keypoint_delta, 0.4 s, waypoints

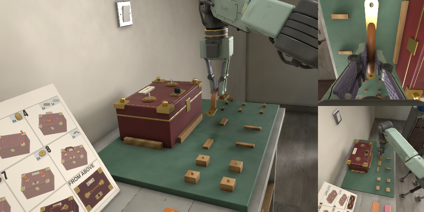R 154 255 827, 1 100 0, -89 1 45, 14. Camera 1223, -3 34 94, 100 8 0

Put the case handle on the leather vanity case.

R380437562485500506509499493
